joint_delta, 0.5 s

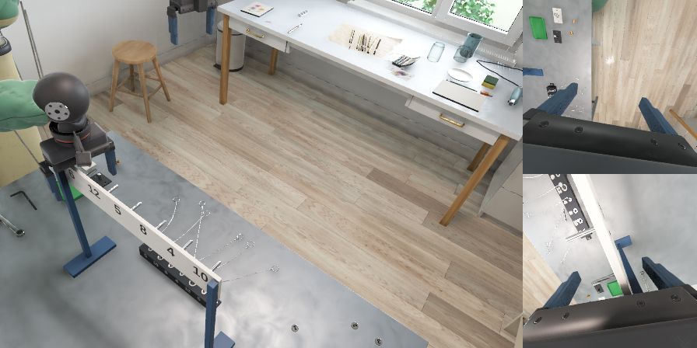R joints 67 22 -65 83 -114 101 -127, 882 -35 291, 0 0 -100, 0 -100 0, 110. L joints 71 67 -63 115 -93 101 -134, 682 405 431, 0 0 -100, 0 100 0, 110. Torso joints 879. Camera 1499 -230 907, -45 57 -69, 71 70 12

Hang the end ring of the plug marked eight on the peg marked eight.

R500500500499500500500500 L489404478415426462449477
